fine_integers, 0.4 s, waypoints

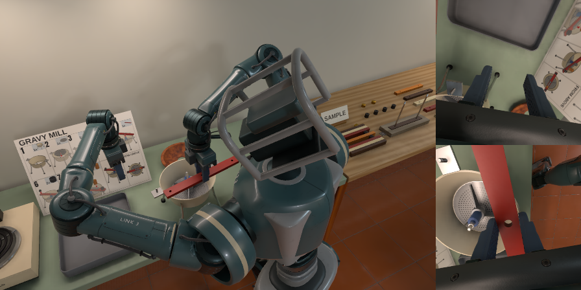R 298 31 228, 1 0 -100, -98 21 -1, 30. L 519 204 221, 0 0 -100, 97 -25 0, 47. Base. Camera -227 455 925, 55 -52 -65, -71 -70 -4
29775,3065,22778,-19709,24420,-100,2980,51879,20407,22080,24854,19157,-17,4655,0,0,0

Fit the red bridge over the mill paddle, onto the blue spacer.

35845,3275,22026,-19660,24344,154,1985,51874,20406,22082,24853,19158,-18,4655,-7,-6,0
